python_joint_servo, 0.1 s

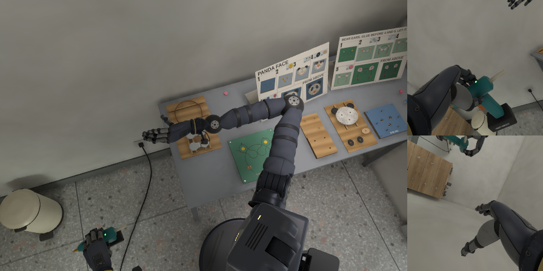R joints -15 88 14 128 -32 -9 45, 549 -294 423, 99 -9 -10, 12 96 26, 96, tips 15 -12 123, 21 106 124, 4 106 125, -13 107 122, -28 104 102. L joints 51 55 -45 115 64 -37 11, 578 135 312, 42 -38 -83, -62 55 -56, 35, tips 16 -25 124, 21 -75 125, 4 -75 126, -12 -75 121, -27 -70 110. Torso joints 740. Base. Camera 197 81 1440, 15 -37 -92, -94 -35 -1
right.servo_j([-0.259, 1.539, 0.237, 2.240, -0.560, -0.152, 0.788])
right.gripper.move(0.096)
right.move_thumb(0.015, -0.012, 0.123)
right.move_index(0.021, 0.106, 0.124)
right.move_middle(0.004, 0.106, 0.125)
right.move_ring(-0.013, 0.107, 0.122)
right.move_little(-0.028, 0.104, 0.102)
left.servo_j([0.883, 0.963, -0.792, 2.010, 1.113, -0.654, 0.190])
left.gripper.move(0.035)
left.move_thumb(0.016, -0.025, 0.124)
left.move_index(0.021, -0.075, 0.125)
left.move_middle(0.004, -0.075, 0.126)
left.move_ring(-0.012, -0.075, 0.121)
left.move_little(-0.027, -0.070, 0.110)
torso.move(0.740)
base.move(0.000, 0.000, 0.000)

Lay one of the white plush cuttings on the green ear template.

right.servo_j([-0.229, 1.438, 0.146, 2.217, -0.275, -0.431, 0.959])
left.servo_j([0.882, 0.965, -0.791, 2.013, 1.110, -0.654, 0.192])
left.gripper.move(0.021)
left.move_thumb(0.018, -0.066, 0.105)
left.move_index(0.020, -0.049, 0.118)
left.move_middle(0.004, -0.065, 0.123)
left.move_ring(-0.012, -0.071, 0.121)
torso.move(0.741)
